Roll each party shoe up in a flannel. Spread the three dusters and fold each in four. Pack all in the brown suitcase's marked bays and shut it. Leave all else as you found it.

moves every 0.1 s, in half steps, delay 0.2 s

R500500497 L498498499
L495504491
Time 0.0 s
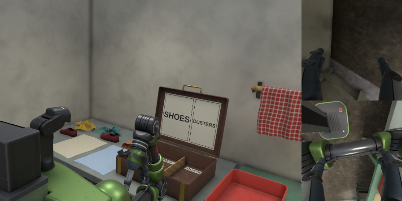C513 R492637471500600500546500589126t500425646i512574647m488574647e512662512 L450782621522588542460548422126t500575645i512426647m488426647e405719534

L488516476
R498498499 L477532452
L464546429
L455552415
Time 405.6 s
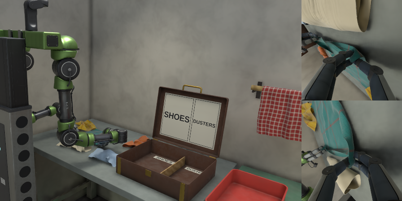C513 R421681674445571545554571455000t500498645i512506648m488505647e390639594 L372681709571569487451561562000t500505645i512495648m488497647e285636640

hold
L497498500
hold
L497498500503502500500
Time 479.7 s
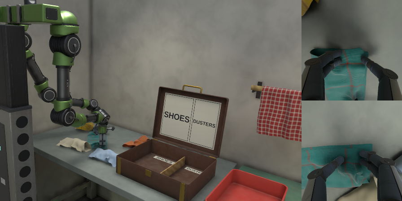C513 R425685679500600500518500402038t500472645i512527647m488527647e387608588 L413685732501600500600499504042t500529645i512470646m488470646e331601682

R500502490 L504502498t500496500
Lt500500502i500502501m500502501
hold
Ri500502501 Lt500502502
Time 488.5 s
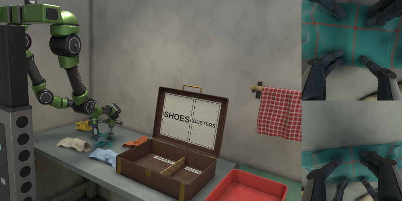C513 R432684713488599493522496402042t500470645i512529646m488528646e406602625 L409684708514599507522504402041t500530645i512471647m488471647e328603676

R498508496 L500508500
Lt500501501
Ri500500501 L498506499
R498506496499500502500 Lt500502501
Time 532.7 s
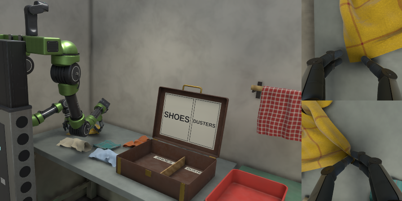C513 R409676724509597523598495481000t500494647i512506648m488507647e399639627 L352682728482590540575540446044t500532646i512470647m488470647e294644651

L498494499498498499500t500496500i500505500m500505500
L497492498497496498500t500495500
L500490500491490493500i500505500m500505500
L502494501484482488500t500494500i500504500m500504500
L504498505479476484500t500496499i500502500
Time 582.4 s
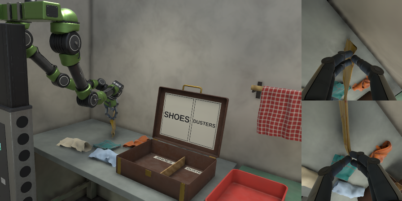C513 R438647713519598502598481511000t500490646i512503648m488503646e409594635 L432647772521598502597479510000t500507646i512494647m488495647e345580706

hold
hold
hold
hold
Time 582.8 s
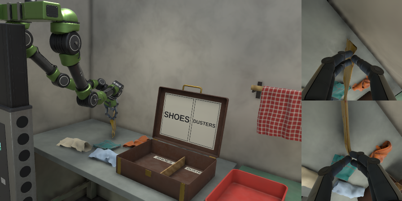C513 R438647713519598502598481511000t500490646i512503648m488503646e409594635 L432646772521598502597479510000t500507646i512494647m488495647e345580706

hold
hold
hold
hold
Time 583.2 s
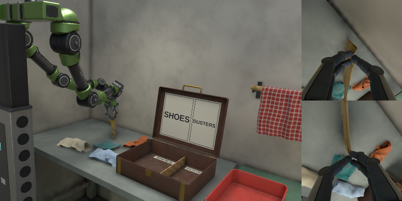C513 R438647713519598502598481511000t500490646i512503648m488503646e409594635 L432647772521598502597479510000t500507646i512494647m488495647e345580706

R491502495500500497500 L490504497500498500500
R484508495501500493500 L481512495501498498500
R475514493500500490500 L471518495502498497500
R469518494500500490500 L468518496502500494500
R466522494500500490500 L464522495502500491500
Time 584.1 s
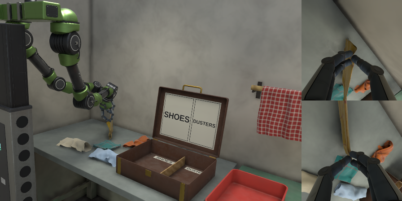C513 R431652713526596503596473510000t500490646i512503648m488503646e404597632 L425652771526597503596474511000t500507646i512494647m488495647e339586703

R458534493500500490500 L455532493501500488500
R456536491500500490500 L453534492503500490500
R456536491502500491500 L454534495502500491500
R455538490502500491500 L452536493502502491500
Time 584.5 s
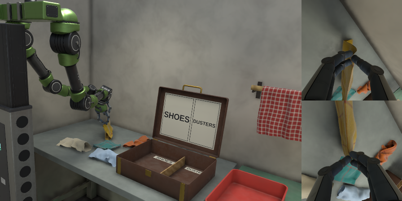C513 R424657712532595503594468510000t500490646i512503648m488503646e400598629 L418657770532595504594468511000t500507646i512494647m488495647e333590700

R455540490502500491500 L454536495500502490500
R456540491501500488500 L455538493500500490500
R456540491500500490500 L455538493500500490500
R457540490500500490500 L455540493502500491500
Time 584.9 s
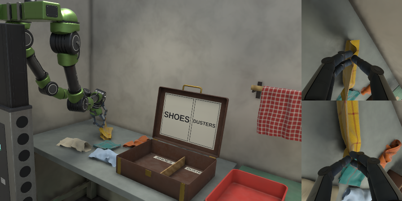C513 R417664711537593504592463510000t500490646i512503648m488503646e397600626 L411663770537593504592463510000t500507646i512494647m488495647e327594697

R458542493502500491500 L456540494502500491500
R461542492502500491500 L458540493502500491500
R463542492502500491500 L459538494502500491500
R463540492502500491500 L462536493502500491500
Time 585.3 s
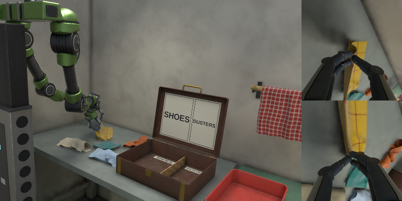C513 R410671711543590504590457510000t500490646i512503648m488503646e394601625 L403671769542591505590458510000t500507646i512494647m488495647e323596695

R463538492501500493500 L464536495501500493500
R465534490499500494500 L465532493501500496500
R466530492 L466528494501500496500
R468526493 L468524496
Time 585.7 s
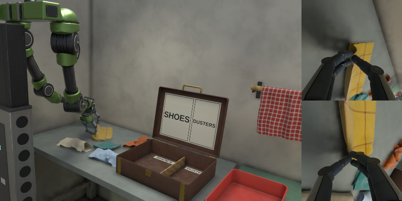C513 R403677710547588505588453509000t500490646i512503648m488503646e391601624 L397677768546588505588453510000t500507646i512494647m488495647e320596695

R468522493 L468520496
R472518494 L471514495
R475514493 L474512495
R484510495 L482506497
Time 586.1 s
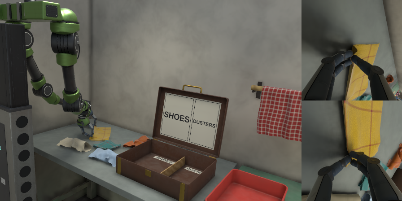C513 R398682709548588505587452509000t500490646i512503648m488503646e390600625 L391682768548588505587452510000t500507646i512494647m488495647e318597695

hold
L498498499
hold
hold
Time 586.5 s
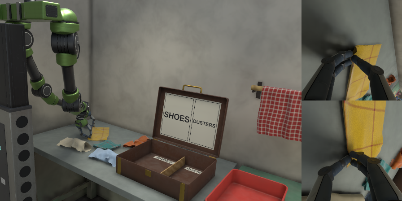C513 R395683709548588505587452509000t500490646i512503648m488503646e389600625 L388683767548588505587452510000t500507646i512494647m488495647e317597695

Rt500512494i500491495m500494496 Lt500488494i500510495m500508496
Rt500499498i500505498m500507499 Lt500502498i500497498m500495499
Rt500485499i500519499m500521500 Lt500517499i500482499m500481500
Rt500479500i500523500m500525501 Lt500523500i500479500m500478500
Ri500522501 Lt500521501i500479501m500480501
Rt500488501 Li500488500m500489500
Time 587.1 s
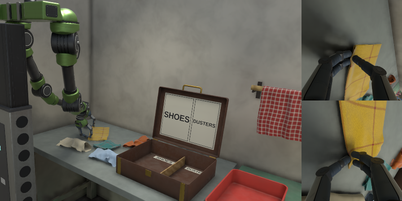C513 R395684709548588504587452509011t500484645i512511646m488513646e389600625 L388683767548588506587452510011t500514645i512487646m488486646e317597695

R500500497t500490502 Lt500504500
Rt500490502 Li500496500m500496500
Rt500489502 Li500496501m500496501
Rt500488502 Li500496501m500495501
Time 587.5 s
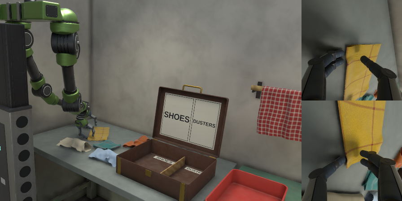C513 R395683709548588505587452509036t500476644i512529647m488529647e389600625 L389683767548588506587452510040t500530646i512473646m488473646e317597695

Rt500487502 Li500495501
Rt500486502 Lm500495501
Rt500486502 Li500495501m500495501
Rt500485502 Li500495501m500494501
Rt500485502 Li500494501
Rt500484502
R492498497t500484502 L495496496m500494501
R488486496t500484502 L489484494500502503500m500494501
R490472497500506503500t500484502 L488468493501508508500i500495501
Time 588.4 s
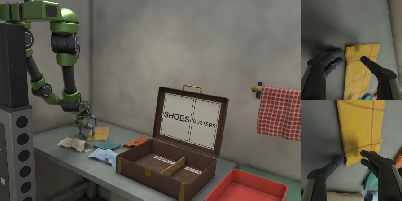C513 R395682709548588505587452509039t500472645i512529647m488529647e389600625 L389682767548588506587452510041t500530646i512472646m488472646e317597695

R502454501501516506500 L489450489501518516500i500499500m500498500
R521446506501526511500t500498501 L491444485503526522500i500503500m500503500
R538450509501534516500t500510500 L492448481504534524500
R551460512501540518500t500512499 L490458480506536522500m500504500
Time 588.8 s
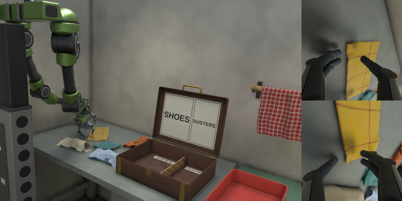C513 R394677709546589502589454505055t500457647i512529647m488529647e389601624 L387677766543590503590457504046t500530646i512467647m488467647e315599692

R556464513501542518500t500510499 L487466480507538521500
R557466514501542518500 L487470480508538519500
R557466511501540518500t500503499 L487472477509540517500
R553468513501540518500 L488474476509540515500
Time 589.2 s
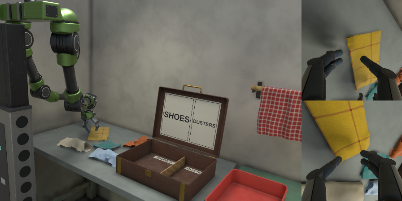C513 R403670711536593493592464483044t500468646i512529647m488529647e392600626 L384670763531595499594470483043t500530646i512470647m488471647e316599691

R548472517501542516500 L492476474510540513500
R538478522502542514500 L495478474511540511500
R529484528503542512500 L499482472510542510500
R521488532505542509500 L502486471509542507500
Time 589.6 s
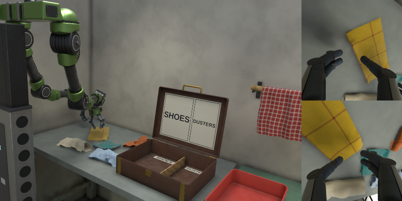C513 R411665714523596486588473461042t500470645i512529647m488529647e397599630 L382666759522598499589480459043t500530646i512470647m488471647e317599691

R516492535507544508500 L505488471508542506500
R512494537507544508500 L509490469509542505500
R509496537507544508500 L513492467508542503500
R509496537508544509500 L514494465509544502500
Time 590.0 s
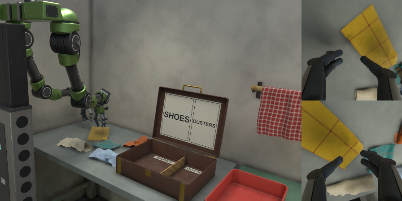C513 R415664720513598484576480438042t500470645i512529647m488529647e400596634 L383664755517599500577487437043t500530646i512470647m488471647e318598691

R508496539508544506500 L516496467507544501500
R509496537508542506500 L516496467507544501500
R508496539508542506500 L516496467507542501500
R507496536508544506500 L514496465507542501500
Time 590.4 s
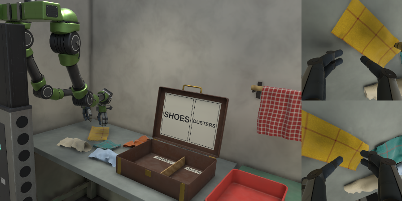C513 R416663727504599485558486420042t500470645i512529647m488529647e402594637 L385663749516599501558491419043t500530646i512470647m488471647e320598690

R507496536508544506500 L515496464508542499500
R509496537507544508500 L515496464507542501500
R508496539507544508500 L517498465507542501500
R506498535507540508500 L515498471507540501500
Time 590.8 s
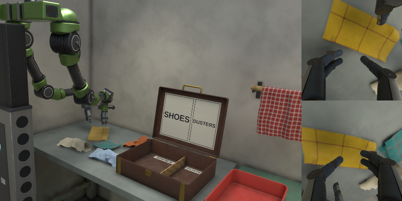C513 R417663734497599489536491407042t500470645i512529647m488529647e403593640 L388663744516599501535495407043t500530646i512470647m488471647e323598689

R506496528506532505500 L512498474507532501500
R504498518505522504500 L507498481504522501500
hold
hold
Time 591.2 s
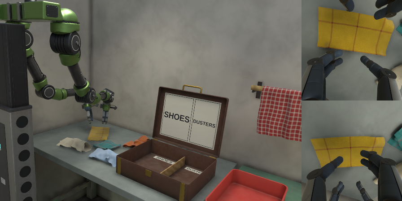C513 R419663740491599494514495401042t500470645i512529647m488529647e404591643 L391663739516599502514500401043t500530646i512470647m488471647e325598688

hold
L498498499
hold
R500502497 L501502498
R500512497 L504512498500502500500
R501526496502502501500 L507526498
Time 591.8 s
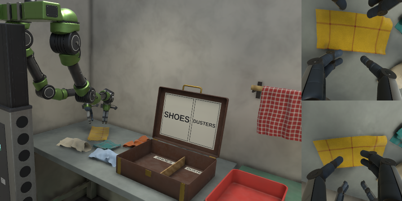C513 R419663741490599495511496401042t500470645i512529647m488529647e404590644 L391662738516599502511500401043t500530646i512470647m488471647e325598688

R501540496 L510542497
R502550494503504502500 L514550498502502501500
R502554494503504502500 L516554499502504501500
R502556494 L514556498
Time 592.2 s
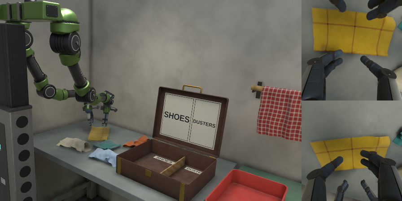C513 R419668741489599496510497401042t500470645i512529647m488529647e404590644 L392668738516599501510500400043t500530646i512470647m488471647e327597689

R501556496502502501500 L511556499
R498552496 L507550498500502500500
R498542496 L504542498
R498528496 L502528497
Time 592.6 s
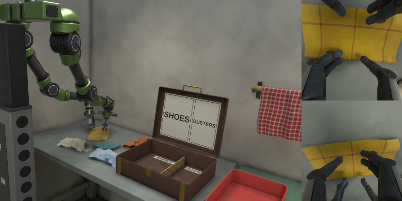C513 R419678740488599497508498400042t500470645i512529647m488529647e405588647 L395678738515599501508500400043t500530646i512470647m488471647e330594693

hold
hold
hold
hold
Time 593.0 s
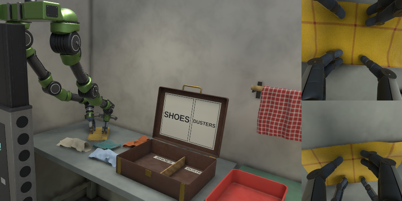C513 R419683740488599497508498400042t500470645i512529647m488529647e407585651 L395683738515599501507500400043t500530646i512470647m488471647e333592695

hold
hold
hold
L498498499
R498496496
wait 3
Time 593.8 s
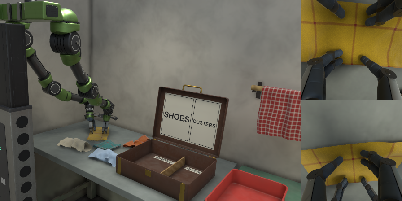C513 R419683740488599497508498400042t500470645i512529647m488529647e407585651 L395683738515599501507500400043t500530646i512470647m488471647e333592695

R499502494500502503500 L499504494
R499506492 L501510493
R501506493 L501510493499498502500
hold
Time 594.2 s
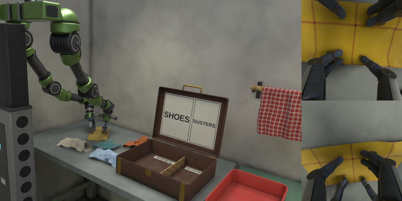C513 R419683740487599497508498400042t500470645i512529647m488529647e407585651 L395683738515599501508500400043t500530646i512470647m488471647e333592695

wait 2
R498498496
R498500496 L500500497m500500499
R498502496 L500502497
R497504498 L500504497
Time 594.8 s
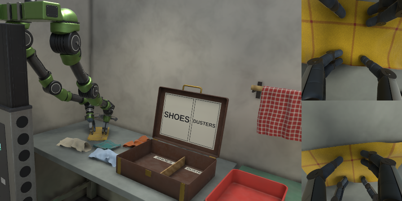C513 R419684739487599497507498400042t500470645i512529647m488529647e407585651 L395684738515599501508500400043t500530646i512470647m488471647e334591696

R497506498 L500504497
R498506496 L500506497
R498506496 L500504497
Ri500499500
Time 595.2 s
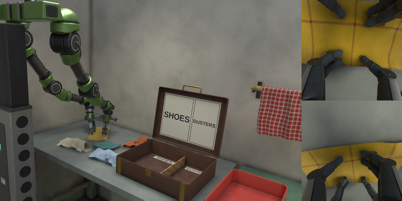C513 R419685740487599497507498400042t500470645i512530647m488529647e407583653 L396685738515599501508500400043t500530646i512470647m488471646e334591696

R498504496 L500504497500502500500m500500501
hold
R498502493t500499501
hold
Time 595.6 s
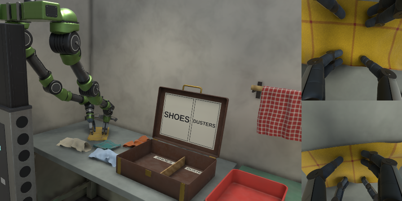C513 R419685740487599497507498400042t500471645i512530646m488529647e408582654 L396685738515599501508500400043t500530646i512470647m488471646e335591697

Rt500498501i500498501 Lm500499502
hold
hold
Rt500505500i500494500m500495500 Lt500495500i500506500m500504501
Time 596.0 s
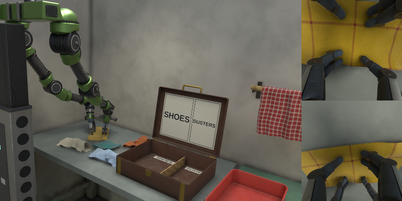C513 R419685740487599497507498400042t500470646i512530646m488529647e407583653 L396685738514599502508501400042t500530646i512470647m488472646e335591697

hold
Rt500506500m500495500 Lt500495499i500506499m500505500
Rt500506500i500495500m500495500 Lt500495500i500506499m500505500
Rt500506500i500495500m500495500 Lt500495500i500506500m500505500
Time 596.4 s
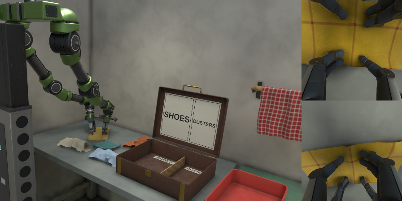C513 R419685740487599497507498400035t500474646i512526647m488525647e407583653 L396685738514599502508501400035t500526646i512475647m488474646e335591697

Rt500506500i500495500m500495500 Li500505500
Rt500506500i500495500m500495500 Lt500495500i500505500m500504501
Rt500506500i500496500m500495500 Lt500495500i500505500m500504501
Rt500505500i500496500m500495500 Lt500495500i500505500
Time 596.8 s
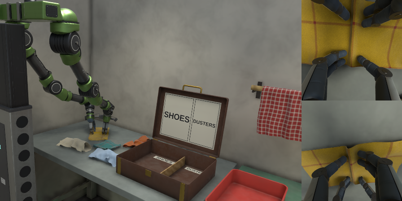C513 R419685740487599497507498400024t500480646i512521646m488520647e407583653 L396685738515599502508501400025t500521646i512481647m488478646e335591697

R499504494t500505500i500496501m500495500 Lt500495500i500505500m500504501
Rt500505500i500496501m500495500 Lt500495500i500505500m500504501
Rt500505500i500496501m500495500 L498506496t500495500i500505500m500504501
Rt500505500i500495500m500494500 Lt500495500i500505500m500504500
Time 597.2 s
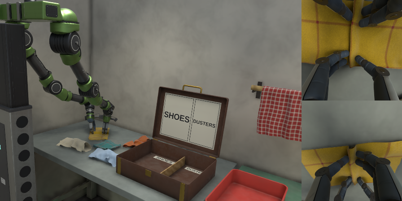C513 R419685740487599497507498400013t500486646i512517646m488515647e407583653 L396685738515599502508501400015t500516646i512486647m488482646e335591697

Rt500506500i500495500m500494500 Lt500495500i500505500m500504500
Rt500506500i500495500m500494500 Lt500495500i500505500m500504501
R498504493t500501499i500495500m500493499 L496504495t500494500i500506500m500503501
R498504493i500499500m500492499 Lt500498499i500506499m500504500
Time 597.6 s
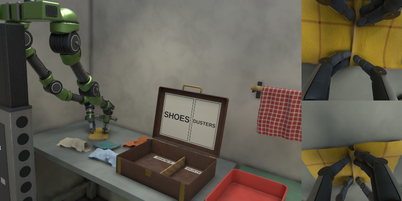C513 R419685740487599497507498400005t500490646i512514647m488510648e407583653 L396685738515599502508501400006t500511646i512491647m488487646e335591697

R498502493m500491499 Li500507499m500505500
Rt500503499i500499499m500496498 Lt500495498i500503498m500501499
Rt500508497i500495498m500494496 Lt500490496i500506497m500504498
Rt500512495i500492497m500491495 L496506495t500485494i500509495m500507497
